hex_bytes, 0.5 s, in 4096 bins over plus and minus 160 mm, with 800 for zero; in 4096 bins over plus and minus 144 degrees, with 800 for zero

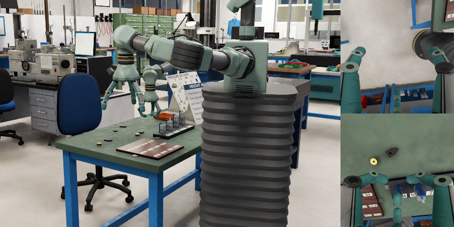R -106 493 2147, 1 100 0, 95 -1 32, 44, tips 0 -30 132, 26 15 133, -26 15 133. L -155 278 1395, 0 100 0, 22 0 97, 142, tips 0 82 147, 71 -41 147, -71 -41 147. Base. Camera 582, 0 22 98, 100 -1 0

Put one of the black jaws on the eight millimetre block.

92E716A27801800812B16800800800800800800800800800800800800800800800000800800800800800800800800800800800800
